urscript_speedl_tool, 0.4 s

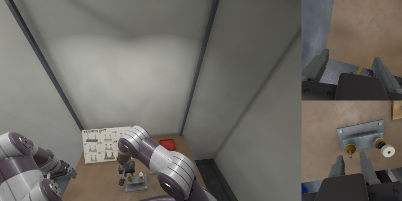R -146 799 289, 1 100 0, 100 -1 10, 34. L -514 722 242, 0 100 0, 97 0 23, 94. Base. Camera 959, 0 56 83, 100 0 0

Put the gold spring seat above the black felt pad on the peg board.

speedl(in_tool([-0.004, -0.002, 0.002, 0.00, 0.01, 0.00]), a=5) # right
rq_move(162) # right
speedl(in_tool([0.000, 0.001, 0.000, 0.00, 0.00, 0.00]), a=5) # left
rq_move(0) # left
set_base([0.000, 0.000, 0.000])
